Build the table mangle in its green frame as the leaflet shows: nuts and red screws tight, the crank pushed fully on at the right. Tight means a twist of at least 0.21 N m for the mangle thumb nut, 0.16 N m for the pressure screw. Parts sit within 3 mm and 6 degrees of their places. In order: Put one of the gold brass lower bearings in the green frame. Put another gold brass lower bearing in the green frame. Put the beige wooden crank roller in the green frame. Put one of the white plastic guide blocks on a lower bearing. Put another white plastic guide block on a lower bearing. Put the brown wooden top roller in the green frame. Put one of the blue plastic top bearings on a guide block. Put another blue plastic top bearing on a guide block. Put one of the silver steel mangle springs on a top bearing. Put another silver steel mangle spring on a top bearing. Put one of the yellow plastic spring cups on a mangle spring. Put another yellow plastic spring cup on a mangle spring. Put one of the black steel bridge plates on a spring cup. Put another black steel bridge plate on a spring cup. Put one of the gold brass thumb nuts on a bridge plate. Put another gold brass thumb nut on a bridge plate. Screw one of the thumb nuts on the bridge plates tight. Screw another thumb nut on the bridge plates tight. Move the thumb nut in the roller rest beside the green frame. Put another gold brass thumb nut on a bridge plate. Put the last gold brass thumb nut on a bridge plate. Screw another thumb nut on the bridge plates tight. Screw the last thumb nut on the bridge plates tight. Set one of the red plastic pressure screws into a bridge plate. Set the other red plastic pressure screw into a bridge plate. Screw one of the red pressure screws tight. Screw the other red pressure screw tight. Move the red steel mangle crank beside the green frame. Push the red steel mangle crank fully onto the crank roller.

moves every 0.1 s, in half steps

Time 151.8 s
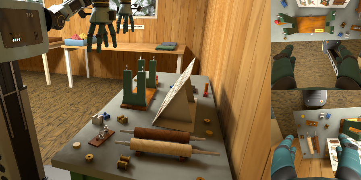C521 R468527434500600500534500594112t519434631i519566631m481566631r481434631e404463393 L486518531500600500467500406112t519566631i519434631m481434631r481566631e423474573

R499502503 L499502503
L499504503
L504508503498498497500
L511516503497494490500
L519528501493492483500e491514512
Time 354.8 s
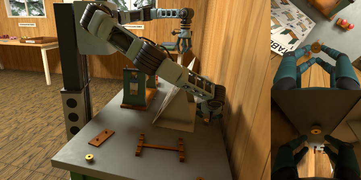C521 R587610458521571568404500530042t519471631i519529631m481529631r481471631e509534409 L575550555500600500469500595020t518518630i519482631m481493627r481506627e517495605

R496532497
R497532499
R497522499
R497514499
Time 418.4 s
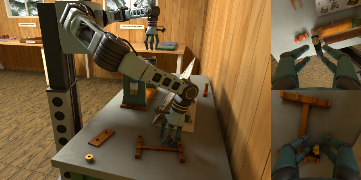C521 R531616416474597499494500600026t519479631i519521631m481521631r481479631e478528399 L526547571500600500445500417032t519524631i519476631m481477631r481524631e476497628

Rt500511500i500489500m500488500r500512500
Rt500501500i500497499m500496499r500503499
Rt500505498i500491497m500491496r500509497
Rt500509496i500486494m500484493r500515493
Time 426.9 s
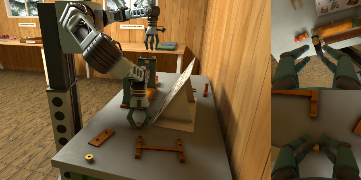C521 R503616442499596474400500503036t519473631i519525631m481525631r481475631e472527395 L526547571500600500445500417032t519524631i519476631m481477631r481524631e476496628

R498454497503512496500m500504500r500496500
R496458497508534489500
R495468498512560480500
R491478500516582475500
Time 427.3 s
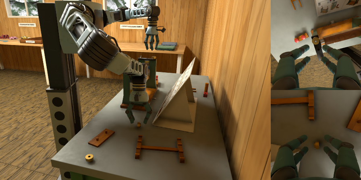C521 R503608442501597477402505519042t519471631i519529631m481529631r481471631e469524392 L526547571500600500445500417032t519524631i519476631m481477631r481524631e476496628

R489484504519594473500
R483492507522600474500
R483498510523602476500
R481502511525604479500e472492486
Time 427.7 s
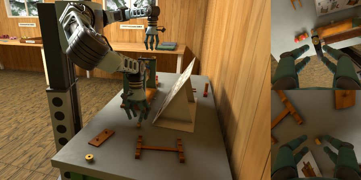C521 R501606444506599487430514570042t519471631i519529631m481529631r481471631e462523389 L526547571500600500445500417032t519524631i519476631m481477631r481524631e476496628

R480506509526604481500
R480512509528602484500
R485518506525592488500
R490526503520572491500
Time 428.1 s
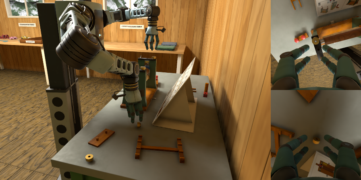C521 R498608446511599496482506598042t519471631i519529631m481529631r481471631e457522386 L526547571500600500445500417032t519524631i519476631m481477631r481524631e476497628

R496526500515548494500
hold
R496510497
R496504497
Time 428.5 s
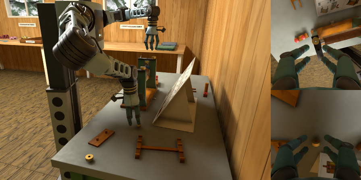C521 R498611446513599500504499600042t519471631i519529631m481529631r481471631e455523386 L526547571500600500445500417032t519524631i519476631m481477631r481524631e476497628

hold
hold
R497508499
R498516501498500501500
R497526502
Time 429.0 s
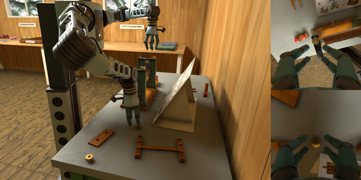C521 R497612446513599500504500600042t519471631i519529631m481529631r481471631e455523386 L526547571500600500445500417032t519524631i519476631m481477631r481524631e476497628

R497530499
R497532499
R496530497
R497522499
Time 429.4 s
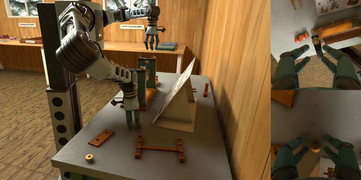C521 R497617446513599499504500600042t519471631i519529631m481529631r481471631e457526388 L526547571500600500445500417032t519524631i519476631m481477631r481524631e476497628

hold
hold
hold
Rt500512500i500488500m500488500r500512500
hold
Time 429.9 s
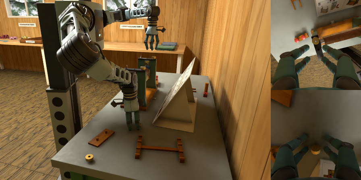C521 R497618446513599499504500600040t519472631i519528631m481528631r481472631e457526388 L526547571500600500445500417032t519524631i519476631m481477631r481524631e476497628

R498504497t500512500m500488500r500512500
Rt500502499i500496499m500495499r500504499
Rt500506498i500490497m500489496r500511496
Rt500510496i500484494m500482493r500518493
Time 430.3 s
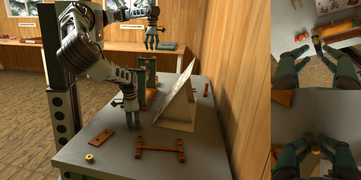C521 R497618446513599499504500600019t519482630i519518630m481519631r481481631e457526388 L526547571500600500445500417032t519524631i519476631m481477631r481524631e476497628

R497492499t500511496i500483493m500480492r500520492
R497470499
R496452500505502504500i500495497
R497460499505504504500i500497499
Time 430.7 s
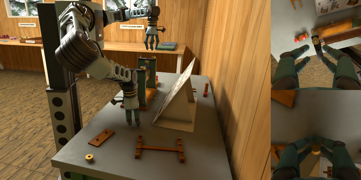C521 R497615446512599499504500600000t519491627i519504625m481518631r481482631e456524387 L526547571500600500445500417032t519524631i519476631m481477631r481524631e476497628

R497478499
R497494499503502501500
Rt500501500i500498499m500482493r500518493
Rt500494502i500507503m500492497r500508497
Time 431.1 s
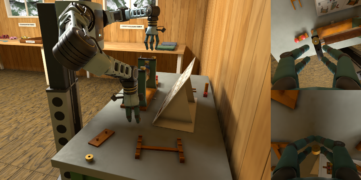C521 R497611447511599501505498600000t519491627i519504626m481518631r481482631e455523386 L526547571500600500445500417032t519524631i519476631m481477631r481524631e476497628

Rt500492503i500511504m500496499r500504499
Rt500494502i500509503m500494498r500505498
Rt500502499i500499499m500486495r500513495
Rt500508497i500489495m500480492r500520492
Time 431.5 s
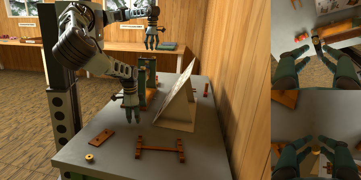C521 R497611447511599502505498600011t519485629i519513629m481519631r481481631e455523386 L526547571500600500445500417032t519524631i519476631m481477631r481524631e476497628

hold
hold
Ri500497499
Rt500497501i500504502m500488496r500512496
Rt500492503i500511505m500496499r500503499
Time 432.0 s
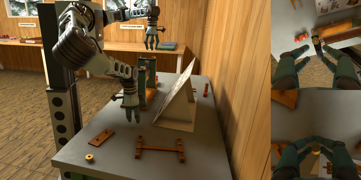C521 R497611447511599502505498600000t519491627i519504625m481518631r481482630e455523386 L526547571500600500445500417032t519524631i519476631m481477631r481524631e476497628

Rt500493503i500510504m500494499r500505499
Rt499500500i500501500m500487495r500513495
Rt500508497i500489495m500480492r500520492
hold
